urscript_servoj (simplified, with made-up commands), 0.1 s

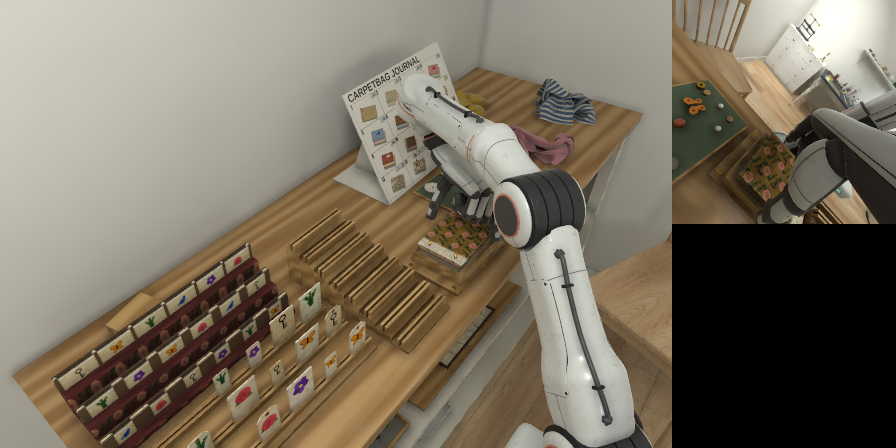R joints 32 38 62 -82 150 71, 481 -356 883, -3 15 -99, -99 -17 1, 89, tips 21 -9 177, 21 142 178, 9 62 105, -14 58 90, -30 56 82. Torso joints 326. Base. Camera 92 474 1634, 52 -56 -65, -75 -66 -3
servoj([0.5637, 0.6546, 1.0802, -1.4287, 2.6183, 1.2323])
rq_move(88)
set_thumb([0.021, -0.009, 0.177])
set_index([0.021, 0.142, 0.178])
set_middle([0.009, 0.062, 0.105])
set_ring([-0.014, 0.058, 0.090])
set_little([-0.030, 0.056, 0.082])
set_torso([0.326])
set_base([0.000, 0.000, 0.0000])

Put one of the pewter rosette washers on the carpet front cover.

servoj([0.5637, 0.6530, 1.0175, -1.5916, 2.7930, 1.0542])
rq_move(87)
set_ring([-0.014, 0.058, 0.093])
set_little([-0.030, 0.057, 0.083])
